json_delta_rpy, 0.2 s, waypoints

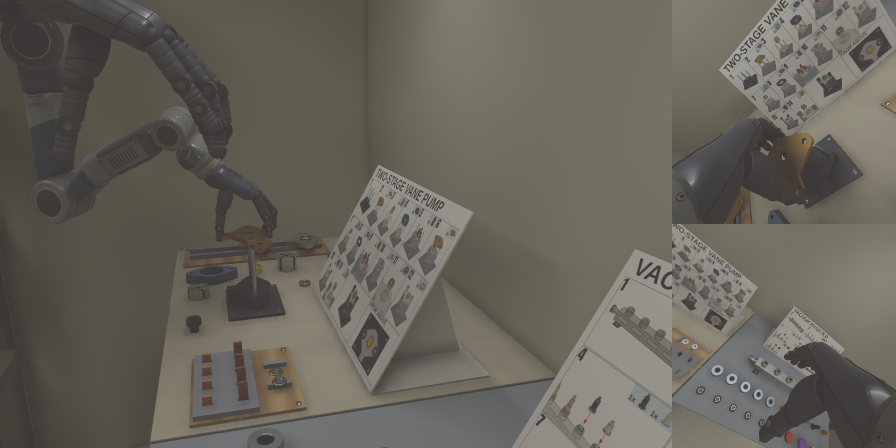R 327 -494 1255, 0 0 -100, 100 0 0, 96, tips 15 -12 123, 21 106 124, 4 106 125, -13 107 122, -28 104 102. L 430 88 1004, 0 6 -100, -100 3 0, 80, tips 15 -1 126, 21 -96 126, 4 -97 125, -12 -92 122, -28 -93 108. Base. Camera 383 -959 1308, 21 94 -27, 97 -22 -2

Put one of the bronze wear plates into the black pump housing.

{"right": {"position": {"x": -0.2, "y": 0.2, "z": -0.1}, "rotation": {"roll": 0.0, "pitch": -0.1, "yaw": 0.0}}, "left": {"position": {"x": -0.3, "y": 0.4, "z": -3.9}, "rotation": {"roll": 0.0, "pitch": -0.1, "yaw": 0.0}, "grip": 0.69, "thumb": {"thumb_x": 2.2, "thumb_y": -44.9, "thumb_z": -4.9}, "index": {"index_x": -1.4, "index_y": 28.1, "index_z": 0.0}, "middle": {"middle_x": 0.7, "middle_y": 17.6, "middle_z": -1.1}, "ring": {"ring_x": 0.1, "ring_y": 0.4, "ring_z": 0.0}}}
